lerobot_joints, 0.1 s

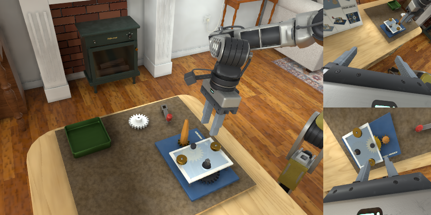R joints 31 62 -21 121 -111 105 65, 392 -320 118, 16 1 -99, -45 -89 -8, 42. L joints 48 42 -26 142 -105 89 17, 354 79 256, 41 -62 -67, -85 -52 -4, 110. Torso joints 461. Base. Camera 854 -58 601, -55 -53 -64, -72 69 4
{"right_j1.pos": 30.7, "right_j2.pos": 61.6, "right_j3.pos": -20.9, "right_j4.pos": 120.9, "right_j5.pos": -111.2, "right_j6.pos": 105.0, "right_j7.pos": 65.4, "right_grip.pos": 38, "left_j1.pos": 48.3, "left_j2.pos": 41.9, "left_j3.pos": -26.0, "left_j4.pos": 142.3, "left_j5.pos": -105.1, "left_j6.pos": 88.9, "left_j7.pos": 17.4, "left_grip.pos": 100, "t1.pos": 461.2, "forward.pos": 0.0, "left.pos": 0.0, "turn_left.pos": 0.0}

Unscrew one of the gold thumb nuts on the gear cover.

{"right_j1.pos": 39.2, "right_j2.pos": 60.7, "right_j3.pos": -30.3, "right_j4.pos": 118.6, "right_j5.pos": -107.8, "right_j6.pos": 105.6, "right_j7.pos": 70.3, "right_grip.pos": 38, "left_j1.pos": 48.3, "left_j2.pos": 41.9, "left_j3.pos": -25.9, "left_j4.pos": 142.2, "left_j5.pos": -105.0, "left_j6.pos": 88.8, "left_j7.pos": 17.4, "left_grip.pos": 100, "t1.pos": 461.3, "forward.pos": -0.1, "left.pos": 0.0, "turn_left.pos": 0.0}
